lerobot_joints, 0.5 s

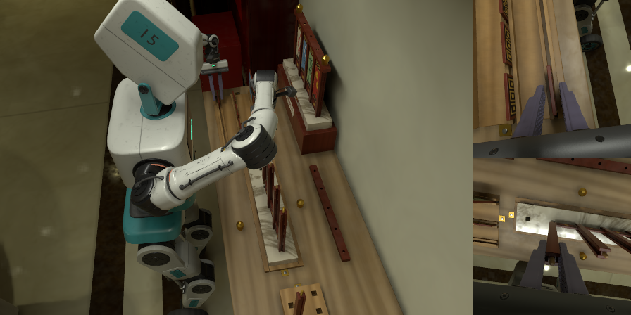R joints 122 5 -104 93 -58 78 77, 381 41 1050, 0 1 -100, 6 -100 -1, 20. L joints 92 102 -123 74 -57 73 -126, 228 582 806, 3 -43 -90, -100 -6 0, 25. Torso joints 375. Base. Camera 261 -856 2029, 1 65 -76, 99 -9 -6
{"right_j1.pos": 121.5, "right_j2.pos": 5.2, "right_j3.pos": -104.4, "right_j4.pos": 93.3, "right_j5.pos": -58.5, "right_j6.pos": 78.4, "right_j7.pos": 77.3, "right_grip.pos": 15, "left_j1.pos": 91.5, "left_j2.pos": 101.7, "left_j3.pos": -122.9, "left_j4.pos": 74.4, "left_j5.pos": -56.8, "left_j6.pos": 73.2, "left_j7.pos": -125.9, "left_grip.pos": 19, "t1.pos": 374.6, "forward.pos": 0.0, "left.pos": 0.0, "turn_left.pos": 0.0}

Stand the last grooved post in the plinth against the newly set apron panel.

{"right_j1.pos": 121.1, "right_j2.pos": 5.3, "right_j3.pos": -104.8, "right_j4.pos": 93.8, "right_j5.pos": -59.0, "right_j6.pos": 77.8, "right_j7.pos": 77.5, "right_grip.pos": 0, "left_j1.pos": 91.5, "left_j2.pos": 101.7, "left_j3.pos": -122.9, "left_j4.pos": 74.4, "left_j5.pos": -56.8, "left_j6.pos": 73.2, "left_j7.pos": -125.8, "left_grip.pos": 19, "t1.pos": 374.6, "forward.pos": -0.1, "left.pos": 0.0, "turn_left.pos": 0.0}
